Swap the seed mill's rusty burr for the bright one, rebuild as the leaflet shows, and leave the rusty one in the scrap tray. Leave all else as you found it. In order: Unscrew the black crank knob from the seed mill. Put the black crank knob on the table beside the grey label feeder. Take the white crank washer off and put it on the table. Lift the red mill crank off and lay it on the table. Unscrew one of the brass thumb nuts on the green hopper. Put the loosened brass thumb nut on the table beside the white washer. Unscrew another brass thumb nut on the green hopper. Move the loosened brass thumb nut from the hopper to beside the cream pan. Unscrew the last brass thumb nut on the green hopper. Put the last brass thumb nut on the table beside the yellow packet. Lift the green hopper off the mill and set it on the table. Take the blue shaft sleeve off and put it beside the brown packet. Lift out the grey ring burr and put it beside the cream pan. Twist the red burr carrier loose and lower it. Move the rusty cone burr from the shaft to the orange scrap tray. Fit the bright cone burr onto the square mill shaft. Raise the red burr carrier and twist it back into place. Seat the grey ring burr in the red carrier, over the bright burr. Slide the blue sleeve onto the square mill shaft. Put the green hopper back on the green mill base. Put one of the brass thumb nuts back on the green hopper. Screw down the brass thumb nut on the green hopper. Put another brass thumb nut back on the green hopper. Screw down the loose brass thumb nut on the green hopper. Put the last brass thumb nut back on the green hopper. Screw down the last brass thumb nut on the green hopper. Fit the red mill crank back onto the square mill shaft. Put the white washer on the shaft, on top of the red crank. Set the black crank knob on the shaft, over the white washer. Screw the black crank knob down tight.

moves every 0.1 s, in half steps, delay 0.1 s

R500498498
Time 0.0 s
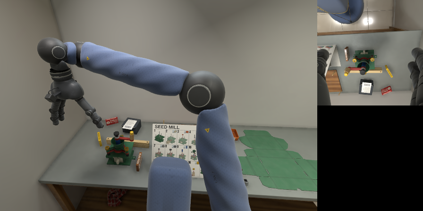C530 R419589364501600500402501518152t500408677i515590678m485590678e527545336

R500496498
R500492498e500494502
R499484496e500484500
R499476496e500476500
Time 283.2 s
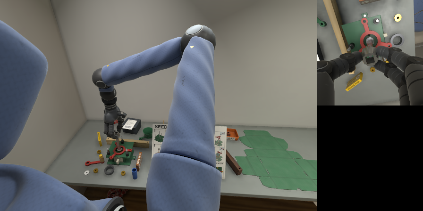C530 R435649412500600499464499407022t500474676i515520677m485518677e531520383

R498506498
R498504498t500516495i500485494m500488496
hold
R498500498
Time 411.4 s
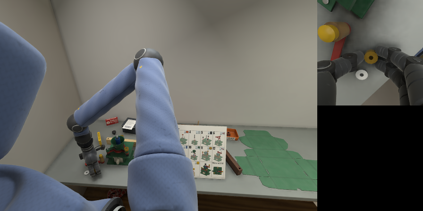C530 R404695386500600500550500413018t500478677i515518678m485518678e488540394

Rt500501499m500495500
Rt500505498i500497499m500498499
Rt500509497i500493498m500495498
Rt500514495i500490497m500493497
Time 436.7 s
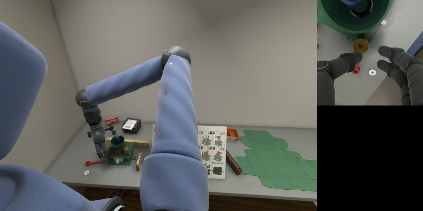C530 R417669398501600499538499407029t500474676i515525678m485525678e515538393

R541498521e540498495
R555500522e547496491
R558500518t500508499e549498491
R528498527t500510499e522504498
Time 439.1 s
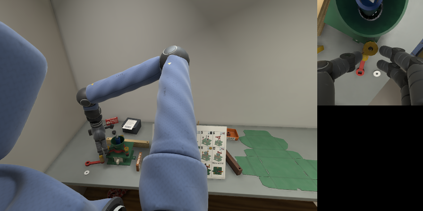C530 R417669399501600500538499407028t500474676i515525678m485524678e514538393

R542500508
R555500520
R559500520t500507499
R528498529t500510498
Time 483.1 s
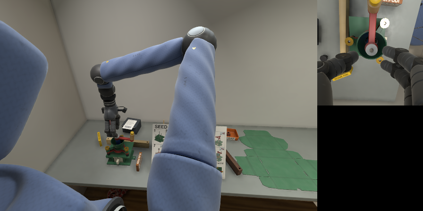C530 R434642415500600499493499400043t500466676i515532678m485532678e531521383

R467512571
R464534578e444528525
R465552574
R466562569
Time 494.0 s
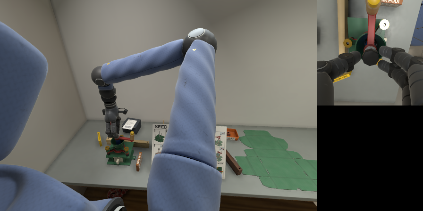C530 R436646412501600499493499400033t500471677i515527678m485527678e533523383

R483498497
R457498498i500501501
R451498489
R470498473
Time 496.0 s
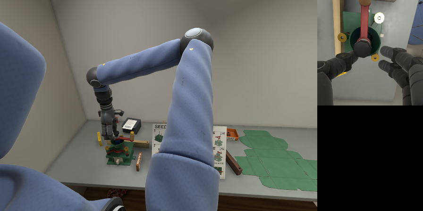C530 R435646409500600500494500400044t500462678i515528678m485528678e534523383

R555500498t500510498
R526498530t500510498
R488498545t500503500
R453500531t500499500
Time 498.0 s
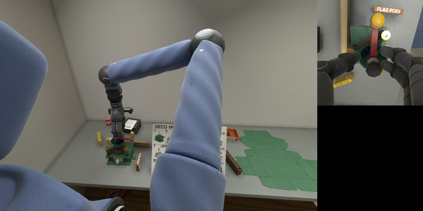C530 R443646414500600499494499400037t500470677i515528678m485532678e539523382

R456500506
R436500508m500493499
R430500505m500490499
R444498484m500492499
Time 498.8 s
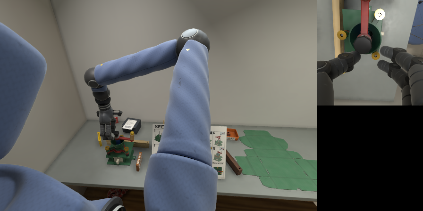C530 R432646408500600500494500400040t500465677i515528678m485528678e531523384

R567500489e560502485
R553500500t500510498
R526498530t500511498
R490498545t500504499
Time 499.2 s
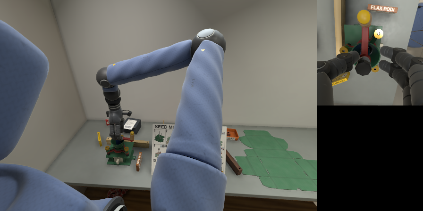C530 R443646411500600499494499400035t500470676i515528678m485528678e540524382

R455500533t500500501
R437500512t500498501m500498500
R431500503m500492499
R444498484e459500510
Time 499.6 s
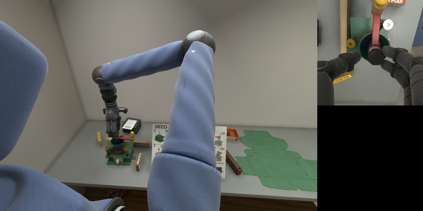C530 R432646415501600498494499400039t500470677i515535679m485530678e529525385

R470500459i500492499m500498500e484498503
R506498454i500496499e518500497
R540496476i500499500m500501500e545502489
R557498491e556502485
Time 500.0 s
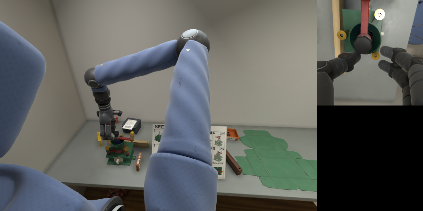C530 R431646408500600500494500400040t500465678i515528678m485528678e531524384

R567500489e562502484
R555500500t500510498e546502487
R528500529t500511497
R490498543t500504499
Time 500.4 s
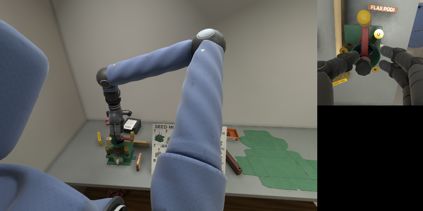C530 R443646411500600499494499400035t500471677i515528678m485529678e540524382

R453498531t500499500
R436500514t500498501
R432500505m500493499
R446498484m500495499
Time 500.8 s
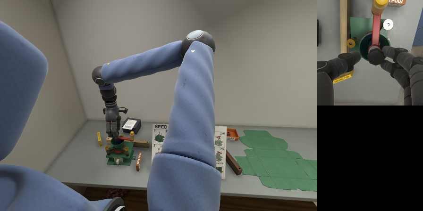C530 R432646415501600498494499400040t500470677i515535679m485530678e529525385

R469498457i500492498m500498500
R506498454i500496499e517498495
R538498476i500499500e541496488
R557498491
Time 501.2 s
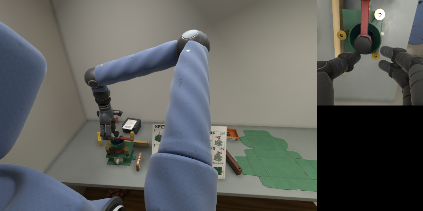C530 R431646408500600500494500400040t500465678i515528678m485528678e531524384

R569500489t500505499
R557500499t500510498
R528500531t500511498
R504498542t500504499
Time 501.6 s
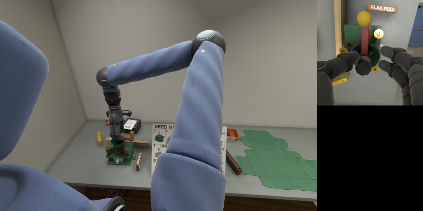C530 R443646411500600499494499400035t500470677i515528678m485528678e541525382

R494500523t500500499
Rt500498500
R498498498
hold
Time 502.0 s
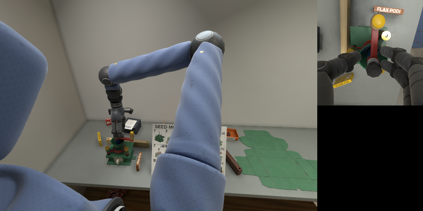C530 R443646414500600499494499400037t500470676i515528678m485531679e540525382

R482498501m500496499
R456498506m500495499e459500512
R434500508m500493499e444500517
R427500503m500489498
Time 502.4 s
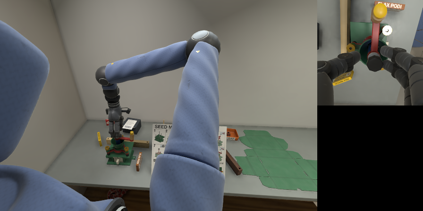C530 R436647415501600499494499400039t500470676i515531679m485532679e532524384

R442498484m500491498
R472498459i500492498m500499500
R508498454m500503501
R540496476i500499500
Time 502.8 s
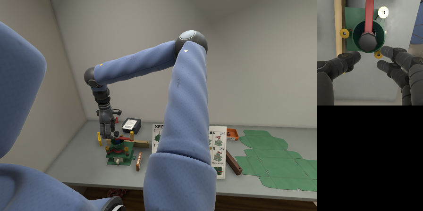C530 R430647409501600499493499400034t500470676i515528678m485526678e529525385

R557498491
R567500489t500505499e560500483
R555500500t500510499e544500486
R526498530t500511499e514506497
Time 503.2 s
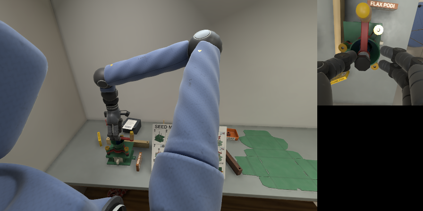C530 R442647408500600500494500400038t500468677i515528678m485528678e540524382

R490498543t500504500e481506510
R453500531t500499500e454506517
R436500514t500498500
R431498503m500492498
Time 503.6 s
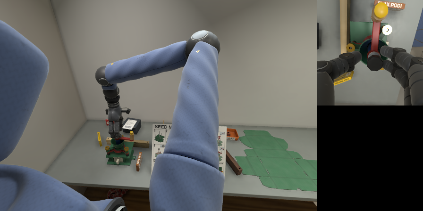C530 R436647415501600498494498400039t500471677i515531679m485533679e532525384

R444496484i500497499
R468500459i500492498m500498499
R504500455m500501500
R540496476i500499500m500501500
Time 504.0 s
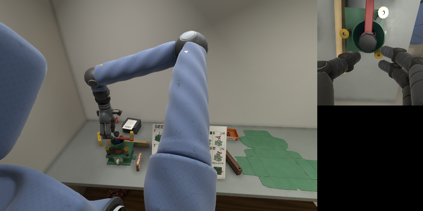C530 R429647409501600499493499400035t500470677i515528678m485528678e529525385

R559496491e556498485
R571500491i500501500e560496483
R565500500t500509498e550502487
R534500528t500512498e518508497
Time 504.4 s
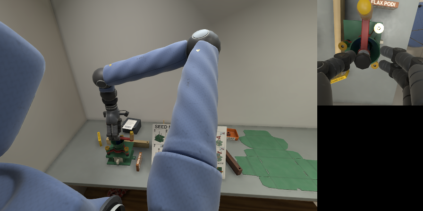C530 R441647408500600500494500400039t500467677i515528678m485529678e540524382

R492498544t500505499
R453498533t500501500
R433500513t500498500
R429500503m500492499
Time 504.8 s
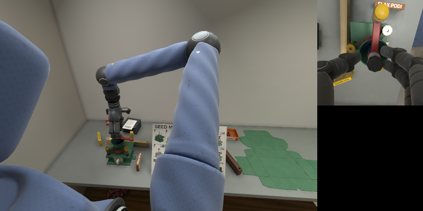C530 R436647415501600499494499400038t500471676i515532678m485533678e532525385

R460498491m500494499
R513498481i500492499m500498500
R537498481500484502500i500493499e538492487
R522496488500454500500
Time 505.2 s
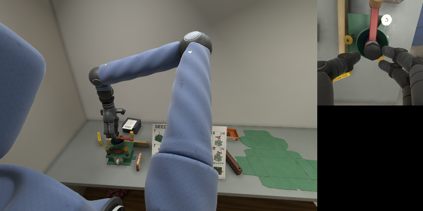C530 R435647412500600499499499400036t500470676i515529678m485528678e533525384

R503496495500452500500i500499500
R494498499500476500500i500501500
hold
R498498498
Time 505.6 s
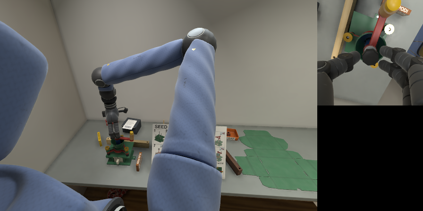C530 R435647412501600499521499402035t500470676i515528678m485528678e533523383

hold
hold
Rt500504500i500496500m500496500
Ri500495500m500495500
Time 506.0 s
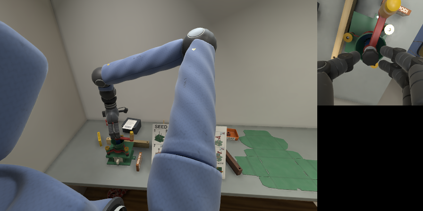C530 R436647412500600499521499402035t500470676i515528678m485528678e533523383

Rt500504500
Rt500504500i500495500m500495500
Rt500499500i500495500m500495500
Rt500499500i500495500m500495500
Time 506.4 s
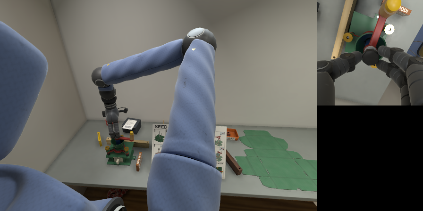C530 R436647412500600499521499402026t500474677i515523678m485522678e533523383

Rt500501500i500499500m500499500
Rt500517494i500490496m500490496
Rt500531487i500479491m500480491
Rt500540479i500470486m500471486
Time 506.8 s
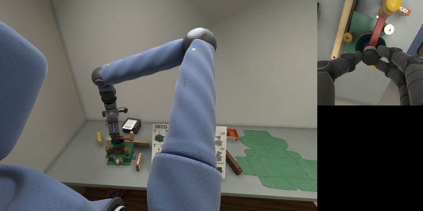C530 R436647412500600499521499402022t500476676i515521678m485520677e533523383

R497498496500504500500i500470486
R499498496500530500500i500469486m500471487
R499496496500558500500i500470486
R499496496500570500500e507520507
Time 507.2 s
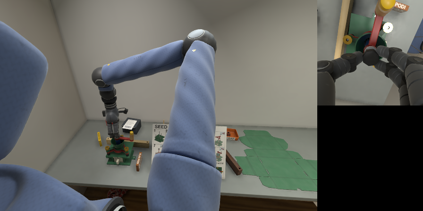C530 R436647412500600499499499400020t500477676i515520677m485519677e534525384

R499498496500570500500e500500500
R497498496500546500500
R493498497500518500500i500475488m500468485
hold
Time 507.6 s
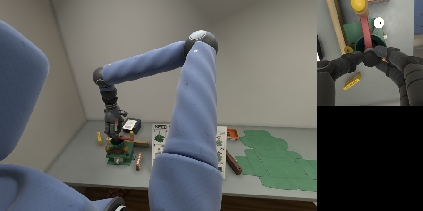C530 R436647412500600499468499405020t500477675i515517677m485521678e534525384

hold
Rt500520492i500487495m500483494
Rt500499500i500499500m500499500
Rt500498500i500501500m500501500
Rt500498500i500503500m500502500
Rt500498500i500504500m500503500
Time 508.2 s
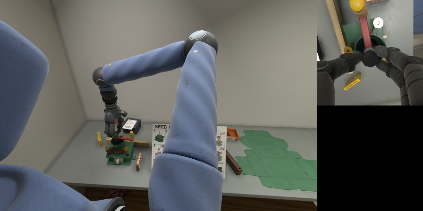C530 R436647412500600499467499406025t500473676i515519678m485523678e534525384

Rt500497500i500508500m500505500
Rt500495500i500509500
Ri500509500m500503500
Rt500499500i500504500
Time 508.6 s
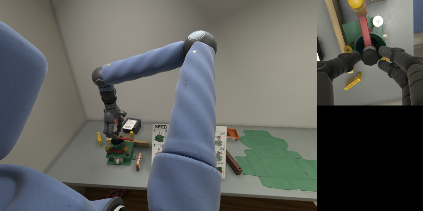C530 R436647412500600499466499406036t500469676i515528678m485528678e534525384

Ri500501500
R498498498500484498500
R498498498500454498500
R498496498500434500500e495482493
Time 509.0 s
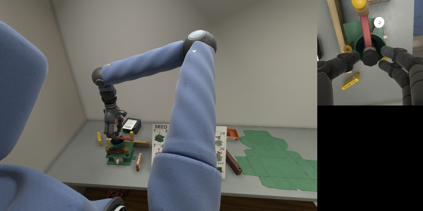C530 R436647412501600499482499402037t500469676i515529678m485528678e533524384

R498496498500428500500
R498498498500446500500
R496500499500474500500
R496498499
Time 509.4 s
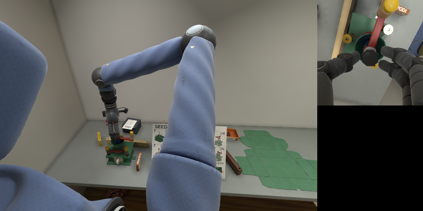C530 R436647412501600499521498402037t500469676i515529678m485528678e532520383

hold
hold
Rt500504501i500496501m500495500
hold
Ri500496500m500495500
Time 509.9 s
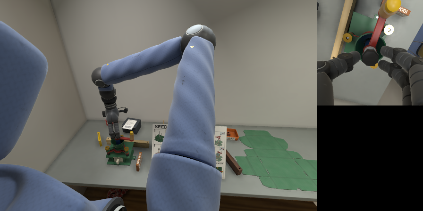C530 R436647412501600499521499402032t500472677i515527678m485525678e532520383

Rt500505500i500494500m500495500
Rt500501500i500494500m500495500
Rm500495500
Ri500498500m500500499
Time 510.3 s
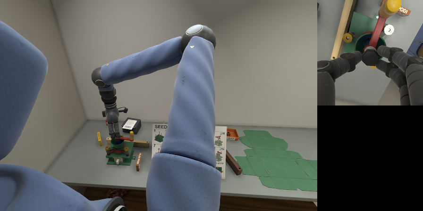C530 R436647412501600499521499402026t500473677i515522679m485521678e532520383

Rt500517494i500489496m500489496
Rt500532486i500478491m500478491
R498498498t500541478i500470485m500469486
R498498498500516500500
R498496498502546500500i500470486e507514505
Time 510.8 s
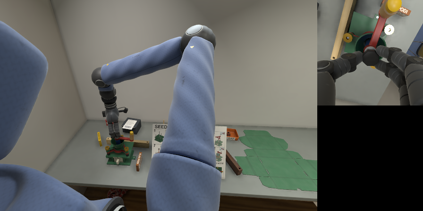C530 R436647412501600498516498401021t500476676i515520677m485520677e532521383

R497496496502568500500
R495496497500574500500t500538480i500471487m500469486e510522508
R493498497500560500500i500473487m500468485
R489496498500530500500i500476488m500465484
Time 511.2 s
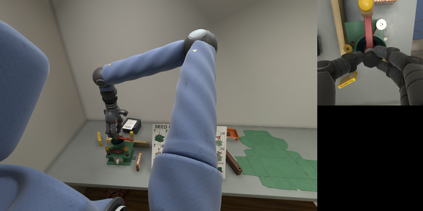C530 R437647412501600499470499405019t500477675i515515677m485523678e534524384

R490496500500510500500
Ri500479489
hold
Rt500520492i500489495m500481493
Rt500501500i500499500m500499500
Rt500499500i500501500m500501500
Rt500497500i500503500m500502500
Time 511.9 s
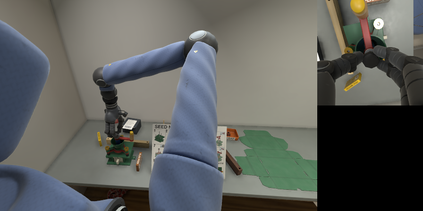C530 R437647412501600499467499406021t500476676i515516677m485525678e534525384

R488498500t500497500i500504500m500503500
R490498500t500493500i500512500m500506500
Rt500492500i500513500m500505500
Ri500513500
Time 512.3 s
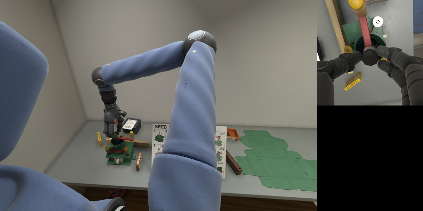C530 R435647412501600499466499406033t500470676i515524678m485529678e533525384

Rt500499500i500506500
Ri500501500
R498496498i500498500
R498492498
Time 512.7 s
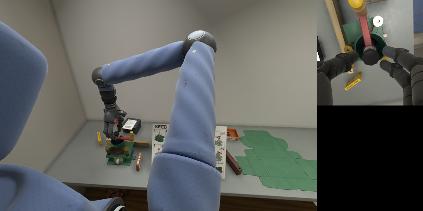C530 R436647412501600499466499406042t500467676i515532678m485531678e534525384

R497482496
R497472496
R497462494
R496452491
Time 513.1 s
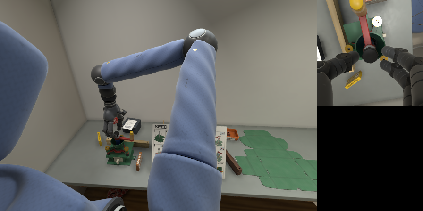C530 R436642412501600499466499406041t500468676i515531678m485531678e534522382

R493452485
R492462481e497466482
R494474481e492458479
R495482485e492464481
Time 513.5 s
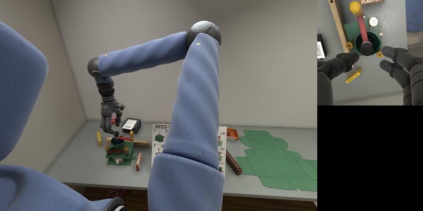C530 R435633409501600499466499406040t500468676i515531678m485531678e534513378

R496488491e496478489
hold
hold
R498500498
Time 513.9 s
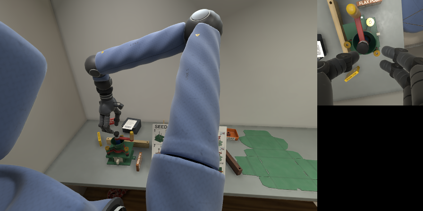C530 R435632407501600499466499406040t500468676i515531678m485531678e533510376

hold
R497496496
R498490498e502494502
R498480498e500484502
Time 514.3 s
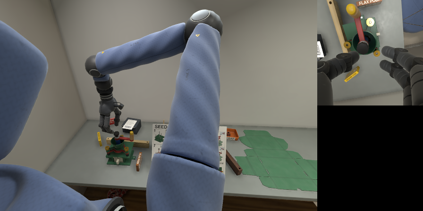C530 R435631407501600499466499406040t500468676i515531678m485531678e533509376

R498470498e500474502
R497462496e502468502
R498454498e502462502
R498448498e502458500
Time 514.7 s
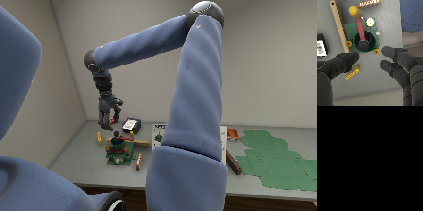C530 R435624407501600499466499406040t500468676i515531678m485531678e533501376

R498450498e502458500
R498454498e502462500
R496458499e500466502
R496460499e500466502
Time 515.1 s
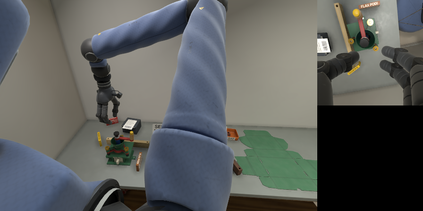C530 R435614407501600499466499406040t500468676i515531678m485531678e533492376

R497462496e500466502
R497462496e502466502
R498462498e503468504
R498458498e502466502
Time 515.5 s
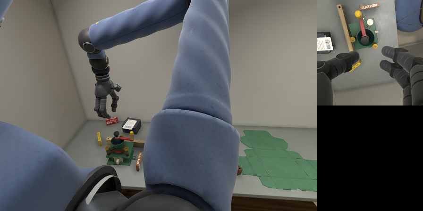C530 R435605407501600499466499406040t500468676i515531678m485531678e533484376

R498462498e500466502
R496460499e500466502
R495460497e500466502
R497462496e502466502
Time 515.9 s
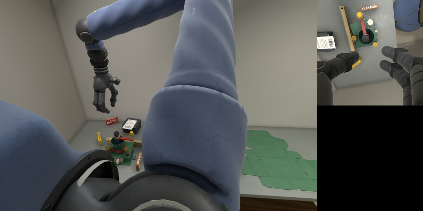C530 R435597407501600499466499406040t500468676i515531678m485531678e533475376

R498464498e503468504
R498462498e503468504
R498460498e502464502
R497460496e500464502
